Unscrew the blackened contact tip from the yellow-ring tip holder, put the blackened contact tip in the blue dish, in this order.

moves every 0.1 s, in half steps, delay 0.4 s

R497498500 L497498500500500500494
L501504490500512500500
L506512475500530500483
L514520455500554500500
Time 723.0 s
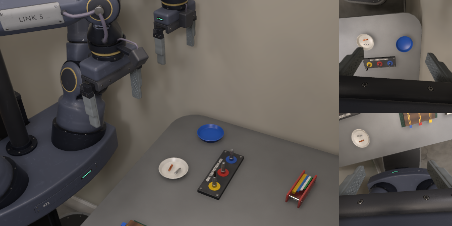C537 R468625415500600500437500422110e390572409 L499630482500600500563500577110e437575529

L522528439501574499486
L526534427500590497500
L529538418500598497487
L530540417500602497500
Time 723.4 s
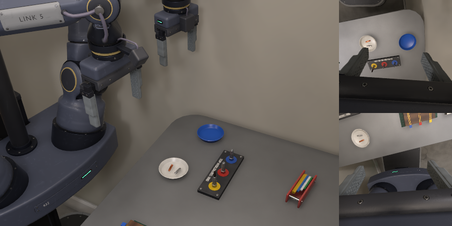C537 R468624415500600500437500422110e390572409 L501632477500600500579500562093e441575526

L532540413499606496486
L532542413497606497500
L530542417496602496487
L529546421496602496500
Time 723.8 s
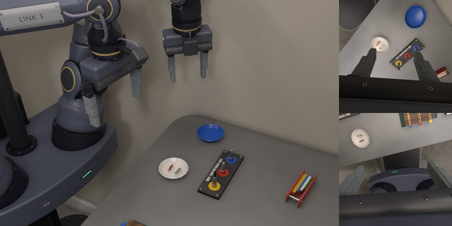C537 R468624415500600500437500422110e390572409 L508640460501600500600499497066e453573516

L527552422494602494496
L526560427493604496500
L523568435492604497500
L516570451492594497500
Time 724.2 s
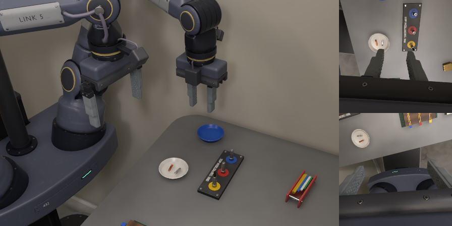C537 R468624415500600500437500422110e390572409 L515650442502600497569497428039e465575503

L509570466493584499500
L502556482494564500500
L499540493494548500500
L497522500497526500500
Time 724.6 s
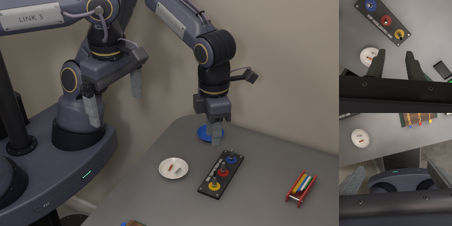C537 R468624415500600500437500422110e390572409 L520663429500600492509492401035e474580495

L499508501499510499500
L497500500
hold
hold
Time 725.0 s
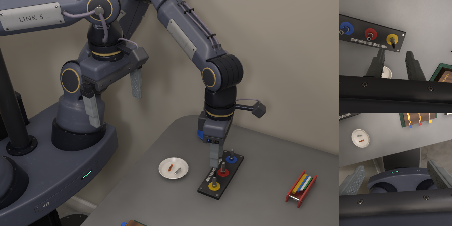C537 R468624415500600500437500422110e390572409 L521674426496599489465489407035e483585492

hold
hold
L496496501
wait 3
L497510497500500500491
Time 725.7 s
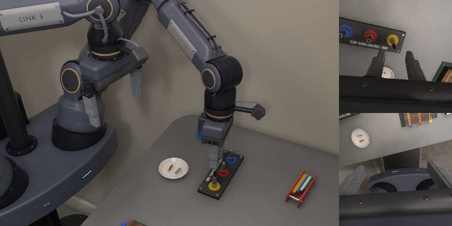C537 R468624415500600500437500422110e390572409 L521674426496599489465488407035e483585493

L497522497500500500484
L497530497
L497534497500500500480
L496534499
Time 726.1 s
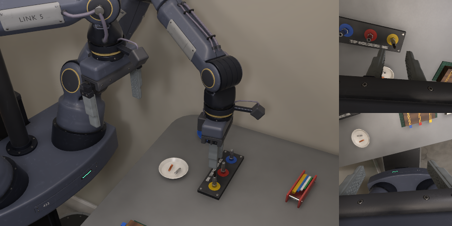C537 R468624415500600500437500422110e390572409 L521675426496599489465488407035e483585492

L497530500
L499520501
L499510501
L497504500
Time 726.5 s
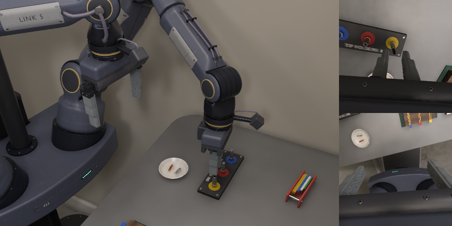C537 R468624415500600500437500422110e390572409 L521682425496599489465488407015e486587490

hold
hold
L497498500500500500485
hold
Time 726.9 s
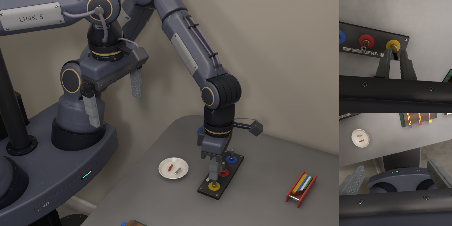C537 R468624415500600500437500422110e390572409 L521685425496599489465488407015e487588490

hold
hold
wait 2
L499498499496470501500
L499498499494438500500
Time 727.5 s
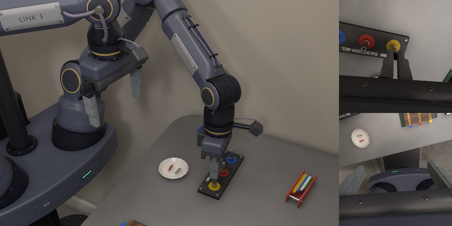C537 R468624415500600500437500422110e390572409 L521685426496599489465489407005e487588490

L499498499494414500500
L499498499497400500500
L499498499497392500500
L499498499497388500500
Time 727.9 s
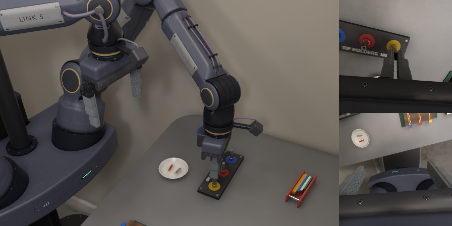C537 R468624415500600500437500422110e390572409 L521685425498599489479488403005e485587489

L499498499497390500500
L499498499497390500500
L499498499497388497500
L499498499499388496500
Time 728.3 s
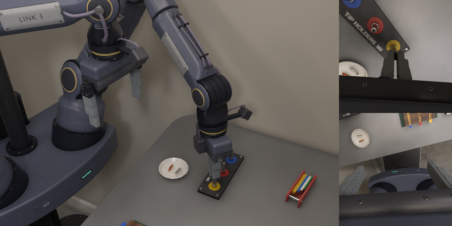C537 R468624415500600500437500422110e390572409 L521685426507599490550488414004e479583485

L500498500499388496500e471498450
L500498500497388497500
L500498500500392497500
L500498500501388496500
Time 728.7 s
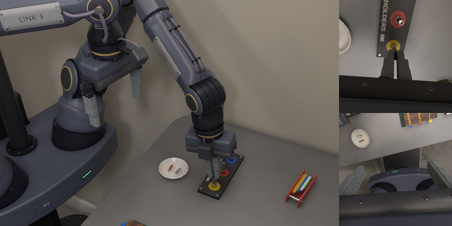C537 R468624415500600500437500422110e390572409 L521685426512599498597488477005e474582476

L500498500501390496500
L500498500501392496500
L499498501503390497500
L499498501503390497500
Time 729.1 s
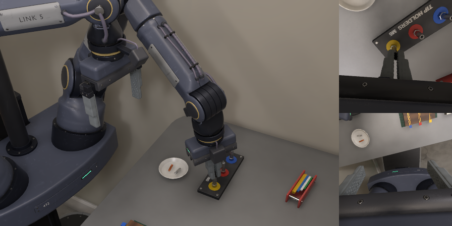C537 R468624415500600500437500422110e390572409 L521685426510599508582488555005e469583466

L499498501501388499500e490518459
L499498501503392500500
L497498500504392499500
L497498500504390499500
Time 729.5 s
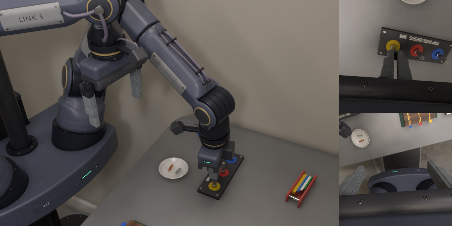C537 R468624415500600500437500422110e390572409 L520685426503599512527487595005e468585460

L497498500503392500500
L497498500501390501500
L497498500501390501500
L497498500500392503500
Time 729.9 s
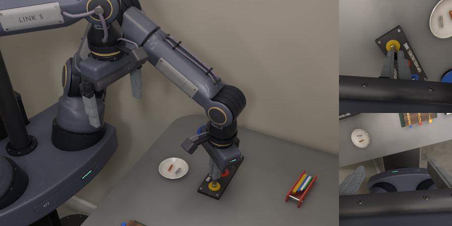C537 R468624415500600500437500422110e390572409 L520685426492599510440487579005e466588453

L497498500501406504500
L497498500501424504500
L497498500500458503500
L497498500499486501500
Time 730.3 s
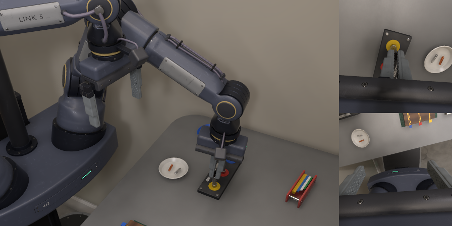C537 R468624415500600500437500422110e390572409 L520685425487599502403487521005e464589451

hold
hold
L497498500500500503510
L497498500500500503508
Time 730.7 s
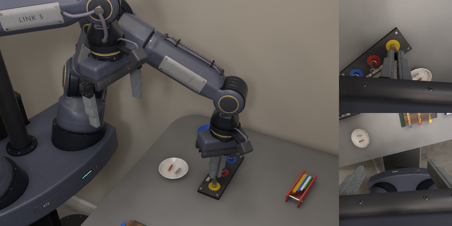C537 R468624414500600500437500422110e390572409 L520685425487599495406487467005e462589449

hold
hold
hold
hold
L499500501500516500500
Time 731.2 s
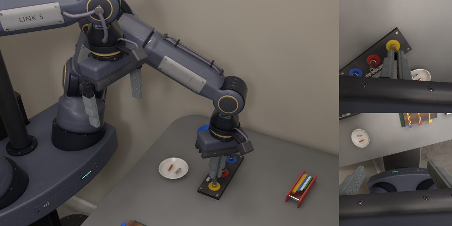C537 R468624414500600500437500422110e390572409 L520685425488599496407487466005e462589449

L497500500500544497500
L497498500500572494500
L499498501499594493500e503494509
L499498501499606493500
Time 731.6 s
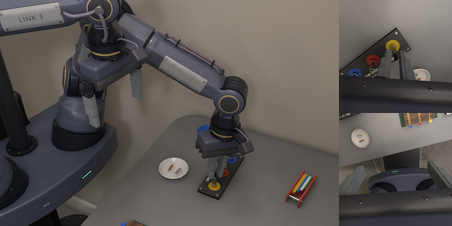C537 R468624414500600500437500422110e390572409 L520685425487599496406486468013e463589449

L499498501499610493500
L499498501496608493500
L499500501494610494500
L499498501494608497500
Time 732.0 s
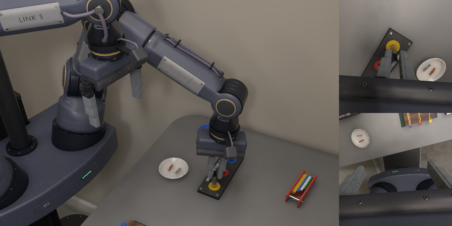C537 R468624415500600500437500422110e390572409 L520685425490599502403490524013e463588451

L499498501493610499500
L499498501493610499500
L497498500494610500500
L497498500497610500500
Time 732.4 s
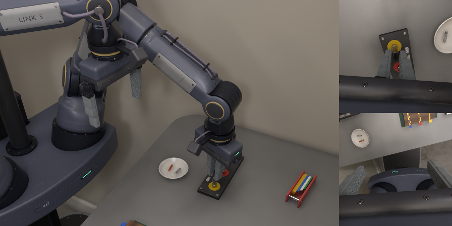C537 R468624415500600500437500422110e390572409 L520685425498600504450495586013e465584458

L500498500497610500500
L499498501499608501500
L499498501500608500500
L497498500500610500500e517504517
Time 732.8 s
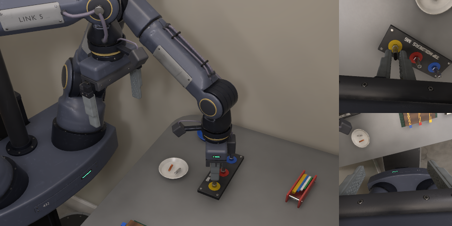C537 R468624415500600500437500422110e390572409 L520685425500600501518499598013e469583465

L497498500500610500500
L497498500500610500500
L499500501500610500500
L499500501500608500500
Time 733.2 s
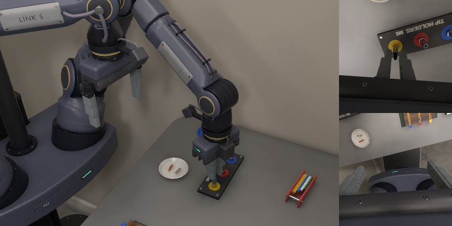C537 R468624415500600500437500422110e390572409 L521685425500600500589500546013e475583473

L497498500499608499500
L497498500499608499500
L499498501500608500500
L499498501500610500500
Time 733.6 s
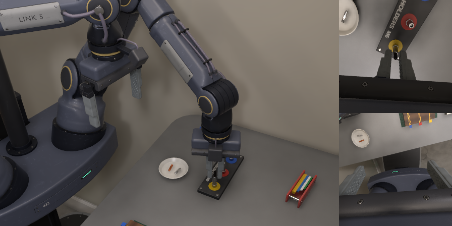C537 R468624415500600500437500422110e390572409 L521685426500600500594500467013e479585477

L499498499500610500500
L497498500500600500500
L499500501500586500500
L499500501500558500487
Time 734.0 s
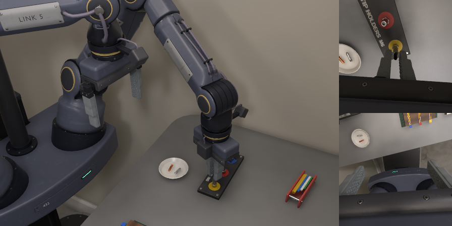C537 R468624415500600500437500422110e390572409 L521685425500600500541500409013e483587482

L497498500500528500500
hold
hold
hold
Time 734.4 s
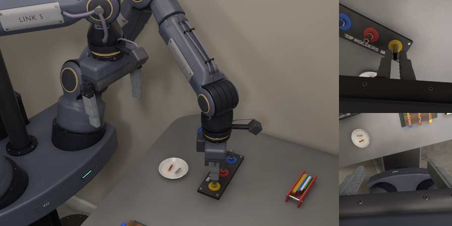C537 R468624415500600500437500422110e390572409 L521685426500600500474500403013e486589485

hold
L497498500499482499500
L497498500499454499500
L497498500500428500500
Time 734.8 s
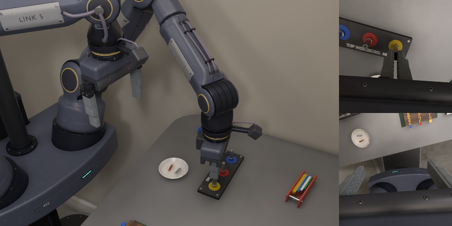C537 R468624415500600500437500422110e390572409 L521685426500600500468500405004e486589485

L497496500500406500500
L497496500500394500500e479490476
L497496500500388500500
L499496499500388500500
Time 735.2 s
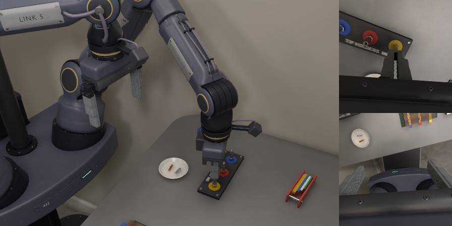C537 R468624415500600500437500422110e390572409 L521685426500600500490500401004e485588484

L499494499500386500500
L499494499500388500500
L499494499500388500500
L499494499501392499500
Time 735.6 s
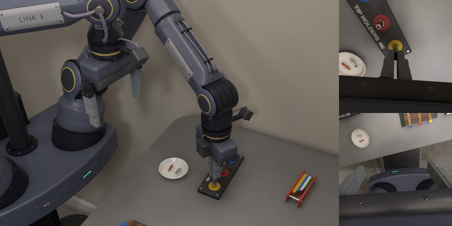C537 R468624415500600500437500422110e390572409 L521685426500600500563500422004e480585479

L499494499501390499500
L499494499500388500500
L499494499499388499500
L499494499499390499500e473496470
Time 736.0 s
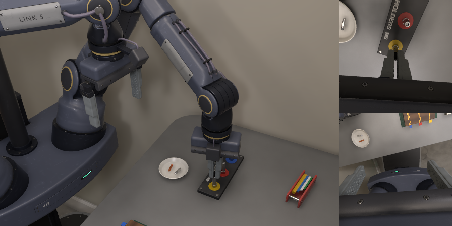C537 R468624415500600500437500422110e390572409 L521685426500600500600500493004e477584475

L499494499500390500500
L499494499500388500500
L499494499500388500500
L499494499499388499500
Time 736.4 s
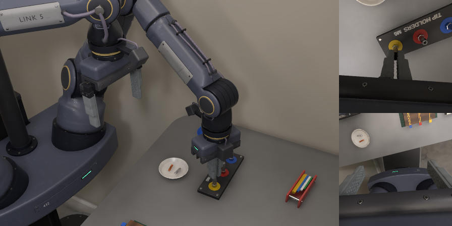C537 R468624415500600500437500422110e390572409 L520685426500600500573500569004e472583470

L499494499500388500500
L499494499500388500500
L499494499501390499500
L499494499500390497500
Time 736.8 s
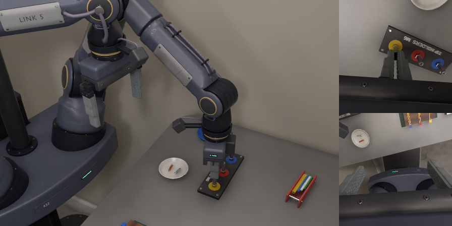C537 R468624415500600500437500422110e390572409 L520685426499600500499500600004e467583463

L499494499499388499500
L499494499500388500500
L497494500500388500500
L497494500499388499500e480510472
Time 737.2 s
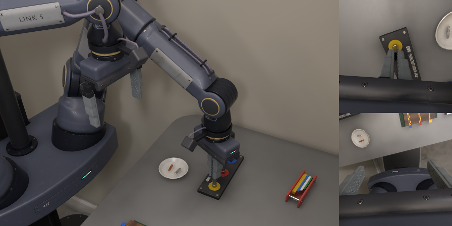C537 R468624415500600500437500422110e390572409 L520685425500600501426500567004e462584456

L497494500499388499500e492504486
L497494500500398500500e500502497
L497494500500414500500e501502499
L497494500500442500500
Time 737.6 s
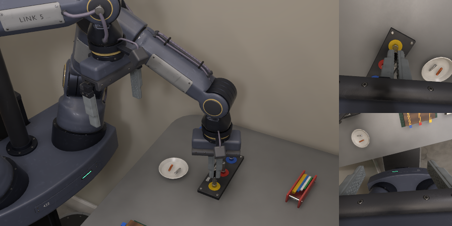C537 R468624414500600500437500422110e390572409 L521685425500600500400500490004e457587449

L497494500500472500500
hold
hold
L497498500500500500500
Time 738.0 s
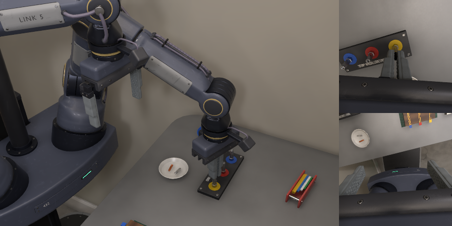C537 R468624415500600500437500422110e390572409 L521685425500600500430500429004e456587448

hold
hold
hold
L497498500500500500500
hold
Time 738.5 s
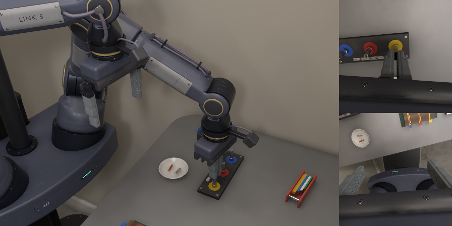C537 R468625414500600500437500422110e390572409 L521685425500600500436500423004e456587448

hold
hold
L497498500500502500510
L497498500500502500508
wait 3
L500498503500520500500
L499496501500550500500
